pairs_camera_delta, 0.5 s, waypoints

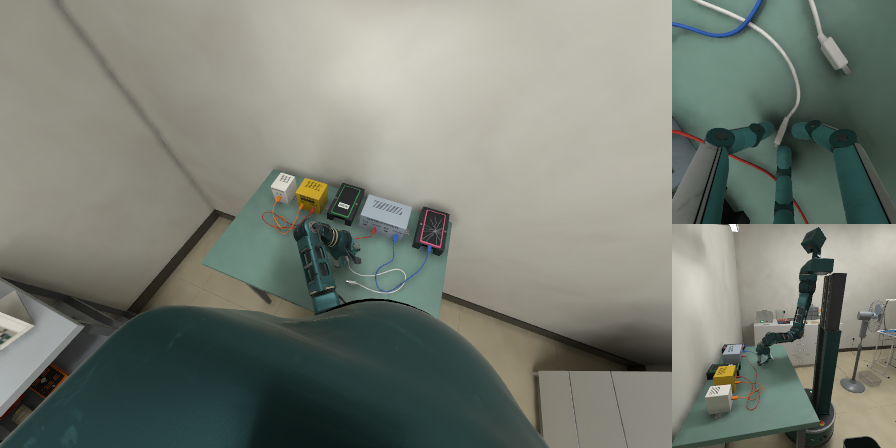R 33 121 835, 20 50 84, -96 26 8, 26, tips 0 -23 153, 17 10 151, -19 11 151. Base. Head 30 57. Camera 783, 0 -54 -84

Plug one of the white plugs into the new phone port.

position x=+0 y=-10 z=-13 rotation rx=+0.0 ry=+0.2 rz=+0.4 grip=+5 thumb thumb_x=+0 thumb_y=+0 thumb_z=+0 index index_x=+4 index_y=+2 index_z=+2 middle middle_x=-3 middle_y=+2 middle_z=+2 | base forward=+0 left=+0 turn_left=+0.0
